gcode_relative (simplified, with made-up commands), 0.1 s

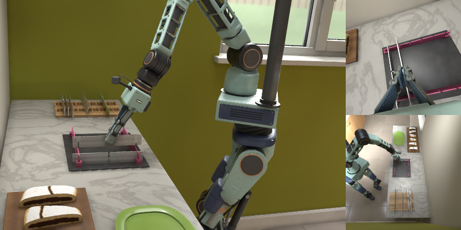R 402 442 76, 42 25 -87, 50 -87 -1, 2. Camera -32 1671 567, 18 -94 -30, -97 -21 8

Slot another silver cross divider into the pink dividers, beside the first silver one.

G91 G1 X-1.1 Y0.3 Z-4.0 A0.0 B0.0 C0.0 S0.0
